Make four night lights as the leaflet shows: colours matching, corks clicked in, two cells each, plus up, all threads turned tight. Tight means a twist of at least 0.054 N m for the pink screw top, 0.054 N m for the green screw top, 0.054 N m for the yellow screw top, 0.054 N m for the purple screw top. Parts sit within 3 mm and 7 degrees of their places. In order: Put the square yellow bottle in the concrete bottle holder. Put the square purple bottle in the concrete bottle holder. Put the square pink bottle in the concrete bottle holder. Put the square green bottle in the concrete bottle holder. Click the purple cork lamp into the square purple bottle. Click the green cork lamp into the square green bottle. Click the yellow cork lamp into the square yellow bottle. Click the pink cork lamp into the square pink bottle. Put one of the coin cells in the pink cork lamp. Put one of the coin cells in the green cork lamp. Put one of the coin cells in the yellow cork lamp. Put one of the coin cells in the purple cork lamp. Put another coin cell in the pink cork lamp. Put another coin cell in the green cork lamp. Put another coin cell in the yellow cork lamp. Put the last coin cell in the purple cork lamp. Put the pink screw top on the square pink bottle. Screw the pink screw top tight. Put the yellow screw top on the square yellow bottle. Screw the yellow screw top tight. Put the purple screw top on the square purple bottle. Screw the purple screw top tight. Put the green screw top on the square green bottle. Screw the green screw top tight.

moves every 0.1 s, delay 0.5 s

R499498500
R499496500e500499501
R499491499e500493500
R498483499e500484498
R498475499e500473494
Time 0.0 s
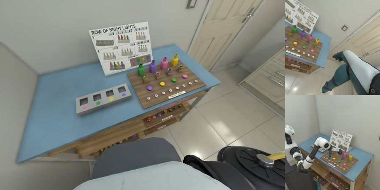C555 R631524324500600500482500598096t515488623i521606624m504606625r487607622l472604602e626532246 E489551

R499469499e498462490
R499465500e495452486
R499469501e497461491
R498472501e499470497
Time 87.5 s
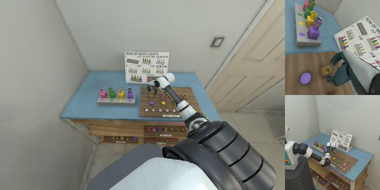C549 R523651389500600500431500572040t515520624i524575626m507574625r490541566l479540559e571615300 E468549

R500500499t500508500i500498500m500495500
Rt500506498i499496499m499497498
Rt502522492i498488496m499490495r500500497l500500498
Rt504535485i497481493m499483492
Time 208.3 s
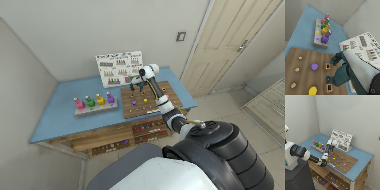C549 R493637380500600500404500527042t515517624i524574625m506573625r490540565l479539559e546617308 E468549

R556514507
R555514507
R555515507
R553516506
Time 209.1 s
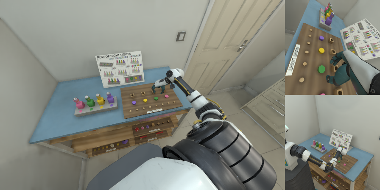C549 R537650386500600500404500527042t515518625i524575625m506575625r490540566l479539560e583601306 E468549

hold
hold
hold
hold
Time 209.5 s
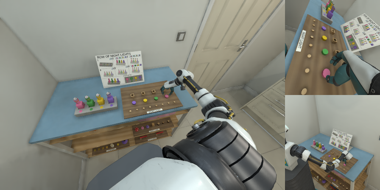C549 R555657389500600500404500527042t515518625i524575625m506575625r490540566l479539560e587596306 E468549

R499503498
R499507498
R499510499
R499509499t500507500i500494500m500494500
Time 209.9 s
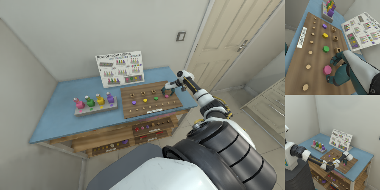C549 R557659389500600500404500527042t515518625i524575625m506575625r490540566l479539560e586597307 E468549

R499507499t500503500i500499500m500499500
R500503499t500509498i500496499m500496499r500500498l500500499
Rt500505500i500495500m500495500r499500500l500499500
Ri500496500m500495500l500500501
Rt500497501i500502501m500496501r500500501l500500501
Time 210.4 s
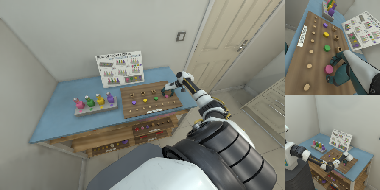C549 R557662389500600500404500527042t515518625i524575625m506575625r490540566l479539560e585599307 E468549

Ri500503500m500498500
Rt501508498i500496499m500497499r500500499l500500499
Rt501516496i499490498m500494497r500500497l501500497
Rt501520495i499489498m500493497
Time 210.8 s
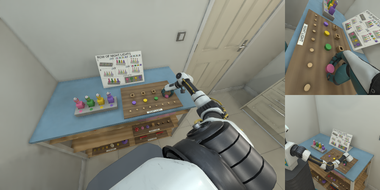C549 R557664389500600500404500527030t515526624i524571625m506570625r490540565l479539559e583600307 E468549

R498495499i499489498r500500497l501501497
R496489501t502517495i498488497m499494498r500500497l501501497
R488481507t503517495r500500497
R477473516500499500500r500500497l500500498
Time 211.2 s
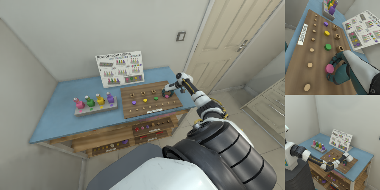C549 R557664389500600500404500527029t515525624i524571625m506567625r490540566l478539560e583600307 E468549

R466469525r500500497l500500498
R460469530500499499500t503518495i499487497l500500498
R458470530500499499500r500501498l500501498
R459471529r500501498l500501498
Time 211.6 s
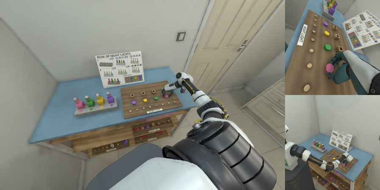C549 R556663389500600500404500527024t514529624i524570626m506565624r490540562l479540556e583600307 E468549

R466475524500499500500
R475481517
R487489508r500501499l500501499
R495494502
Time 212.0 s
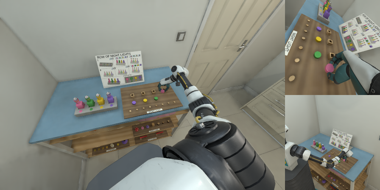C549 R545653398500600500404500526023t515529624i524570625m505564624r490540559l479540553e572600315 E468549

hold
R500497498501500500500r499502499
hold
R499498498
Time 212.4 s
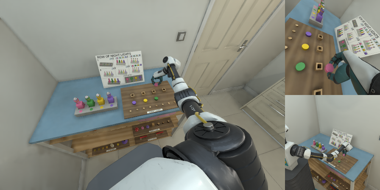C550 R532644408500600499403500525023t515529624i525570626m505564624r490541557l478541551e555595325 E468549

hold
B500500506
B500500516
B500500529
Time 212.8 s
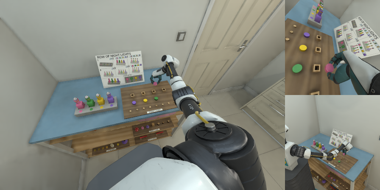C550 R531643409500600500403500525023t515529624i525570626m505564624r490542556l478542551e553594326 E468549

Ri497486496m501496499 B500500541
B500500553
B500500561
B500500570
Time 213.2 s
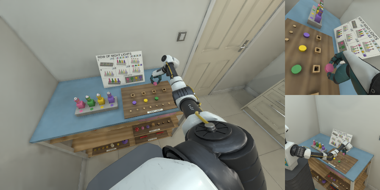C549 R531643409500600500403500525023t515529624i525570626m505564624r490543556l478542551e554595326 E468549

B500500576
B500500579
B500500581
B500500582
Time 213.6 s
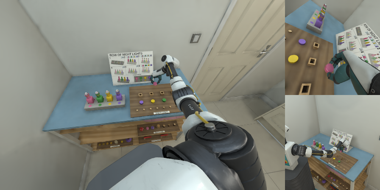C550 R531643409500600500403500525023t515529624i524570625m506564624r490543556l478542551e556595325 E468549

B500500580
B500500575
B500500568
B500500560
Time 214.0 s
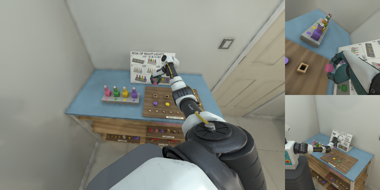C550 R531643409500600500403500525023t515529624i524570625m506564624r490543556l478542551e556594325 E468549

B500500551
B500500540
B500500528
B500500515
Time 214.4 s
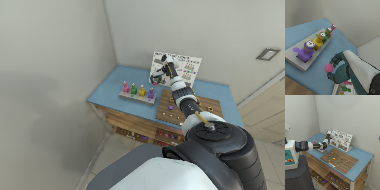C550 R531643409500600500403500525023t515529624i524570625m506564624r490543556l478542551e556595325 E468549

hold
hold
hold
hold
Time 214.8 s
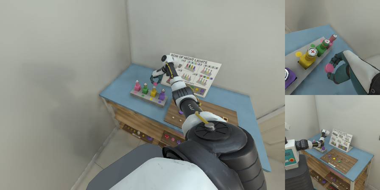C550 R531643409500600500403500525023t515529624i524570625m506564624r490543556l478542551e555595325 E468549

hold
R498492498
R496484497
R486474496
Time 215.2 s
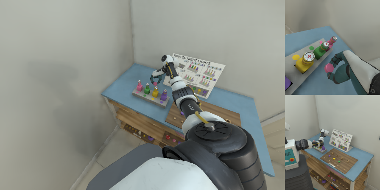C550 R531643409500600500403500525023t515529624i524570625m506564624r490543556l478542551e554595326 E468549

R473468495
R460467494500499500500
R453469494
R449471494500498500500
R449472494
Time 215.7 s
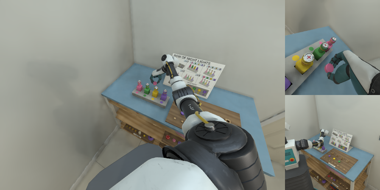C550 R530640409500600500403500525023t515529624i524570625m506564624r490543556l478542551e554595326 E468549

R453480494
R459490494500499500500
R473502495t501518494m500497499
R489509497
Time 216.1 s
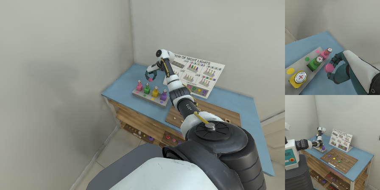C550 R517629407500600500403500524023t515529624i524570625m506564624r490543556l478542551e548596327 E468549

R499508498
hold
hold
R499498498
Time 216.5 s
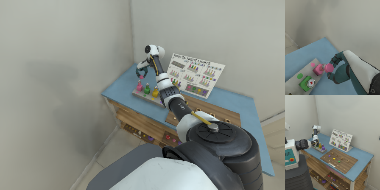C550 R499622406500600500403500523023t515529624i524570625m506564624r490543556l478542551e536595328 E468549

hold
hold
hold
R500503500
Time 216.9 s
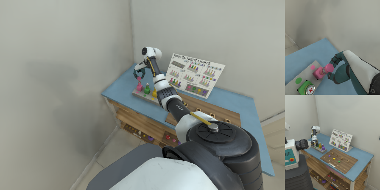C550 R496625405500600500402500522023t514529624i524570625m506564624r490543556l478542551e534596327 E468549

R501509502500500501500t503517495
R501513501
R500512500
R500510498
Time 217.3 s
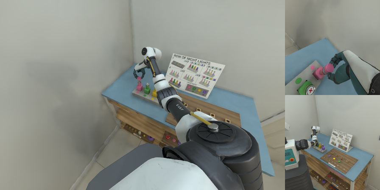C550 R496625405500600500402500522023t514529624i524570625m506564624r490543556l478542551e534596327 E468549

R499508498
hold
hold
R500498498
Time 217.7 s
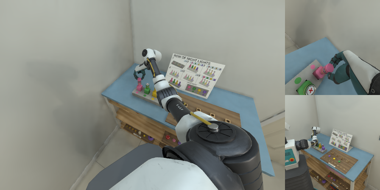C550 R496629406499600500402499522023t515529624i524570625m506564624r490543556l478542551e534596327 E468549

hold
hold
R500498498500507500500
R500498498500515500500
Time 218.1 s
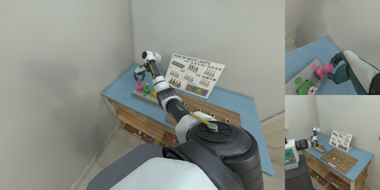C550 R496632406499600500402499522023t515529624i524570625m506564624r490543556l478542551e534597326 E468549

R501498498500526499500
R501498497500534499500
R501498497500538500500
R501499497500539500500
R501499497500540500500
R500499496500540499500
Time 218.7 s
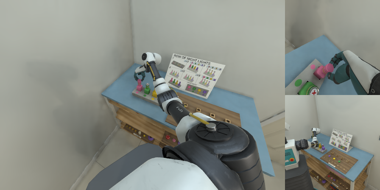C550 R496632406499600500406499534023t515529624i524570625m506564624r490543556l478542551e535599325 E468549

R499499496500540499500
R499499497500539499500
R499499497500539500500
R500498497500539499500
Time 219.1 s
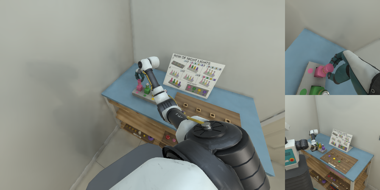C549 R497632406499600500435500576023t515529624i524570625m506564624r490543556l478542551e535609317 E468549

R499499496499540499500
R499499497499540499500
R498499497499540499500
R498499497500540499500
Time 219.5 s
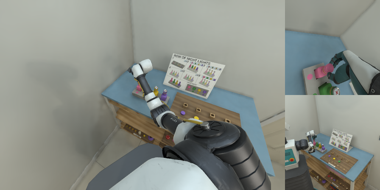C549 R497632405499600500483499598023t515529624i524570625m506564624r490543556l478542551e527614311 E468549

R498499497500540500500
R498499497500540500500
R499499497499540500500
R498499497499538500500t502513496i499489497m500498499
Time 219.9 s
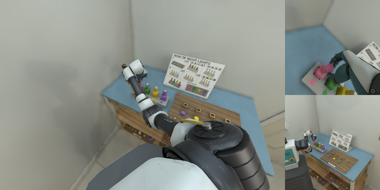C549 R497632404499600500535500594023t515529624i524570625m506564624r490543556l478542551e516612310 E468549

R498498498499532500500t501505499i500496499m500499500
R499498498500523500500t500499500i500501500m500501500
R500498498500512500500t500497500i499504500m500504500
R500499499500503500500t500496500i499505500m500506500
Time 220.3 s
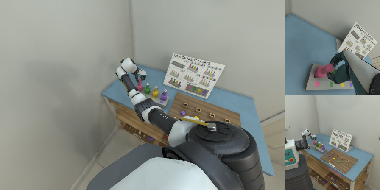C549 R497632404500600501578500562023t515529624i524570625m506564624r490543556l478542551e506604314 E468549

R499498501500494500500t500493500i500506500m500508501r500498504l500498504
R499497503500485500500i500501500r500499503l500499503
R499498502500474500500r500498507l501498506
R500499500500465500500t501499500i500498500r500499504
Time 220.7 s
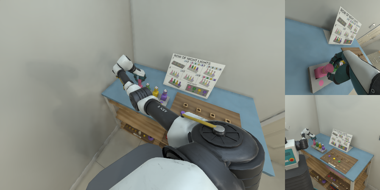C549 R496632403500600500595500530025t515527624i524570625m506564624r490543556l478542551e501590320 E468549

R500499498501459500500l500500503
R500498498501452501500r500500502l500500502
R500498498501447500500r500500502
R501497499501445500500r500500502
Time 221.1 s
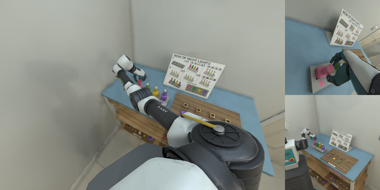C550 R496632404500600500592500538039t514520624i524575625m506573625r490542559l478541554e501591320 E468549

R500498499501444500500r500500502l501500501
R500498499500444500500
R500498499500445500500
R500498499500445501500
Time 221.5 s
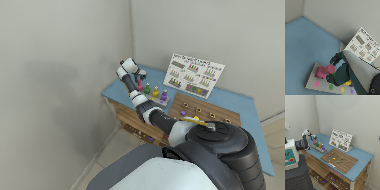C549 R496633405499600500556501583039t515520624i524574625m506573625r490541563l478540558e508606313 E468549

R500498499500444501500
R499498499500445501500
R500497499500445501500
R500498499499446501500
